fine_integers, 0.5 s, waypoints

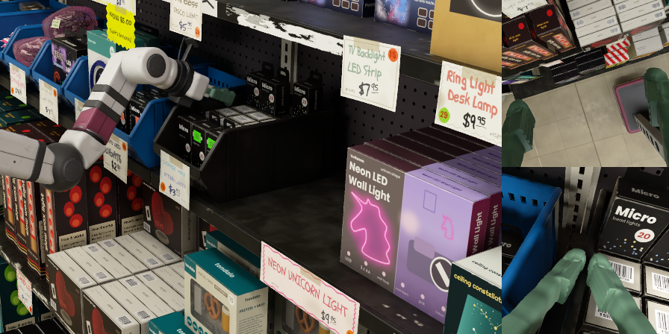R 707 -140 143, 90 10 -44, 7 -100 -7, 3. L 289 287 257, 43 -4 -90, -7 -100 1, 100. Camera -186 -1490 612, 54 76 -36, 82 -57 2
70731,-14000,14277,-25825,-394,-16138,315,28912,28711,25740,30350,-1102,6934,10000

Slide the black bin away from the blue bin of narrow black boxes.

70422,-25122,14051,-26509,-252,-16920,0,28890,28442,25827,30369,-1121,6940,10000
